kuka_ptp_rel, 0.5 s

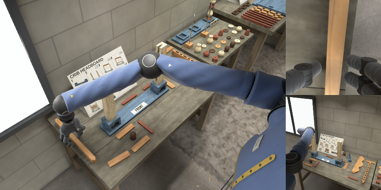R joints 92 0 -122 49 -65 17 74, 1001 18 745, 8 -3 -100, 34 94 0, 38, tips 0 -31 177, 15 29 178, -15 29 178. Torso joints 639. Base. Camera 366 513 1889, 27 -62 -74, -91 -40 1

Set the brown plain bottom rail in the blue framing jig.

PTP_REL {A1 -0.23, A2 -0.10, A3 -0.06, A4 -0.27, A5 0.11, A6 -0.03, A7 -0.09}
GRIP(26.4)
SET_thumb({thumb_x 0.0, thumb_y 7.8, thumb_z -0.2})
SET_index({index_x 0.0, index_y -8.3, index_z -0.1})
SET_middle({middle_x 0.0, middle_y -7.7, middle_z -0.1})
